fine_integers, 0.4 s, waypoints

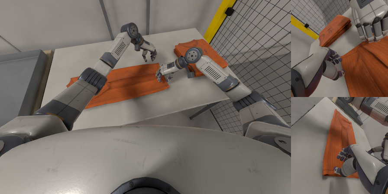R 497 -117 880, 3 5 -100, 4 100 5, 30, tips 15 24 125, 21 69 126, 4 69 126, -13 70 122, -28 72 109. L 657 -26 905, 0 -3 -100, -24 97 -3, 30, tips 15 -24 124, 21 -69 125, 4 -70 125, -13 -70 122, -27 -72 110. Base. Head 0 63. Camera 113 0 1393, 45 0 -89, 0 -100 0
49698,-11702,88028,633,31152,766,2955,1529,2442,12469,2135,6882,12581,418,6913,12560,-1260,6996,12155,-2805,7152,10888,65662,-2565,90451,3855,-31164,415,3023,1521,-2441,12440,2092,-6946,12513,405,-6982,12500,-1283,-6990,12171,-2727,-7198,10965,0,0,0,14,11005

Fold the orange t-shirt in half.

48252,-12085,86000,-3892,31196,351,2919,1528,2446,12472,2133,6792,12534,417,6842,12531,-1262,7046,12159,-2798,7136,10887,66814,-7186,86159,3905,-31191,433,3014,1516,-2414,12444,2127,-6899,12523,408,-6966,12555,-1286,-6984,12175,-2721,-7183,10964,1,0,1,-3,10980
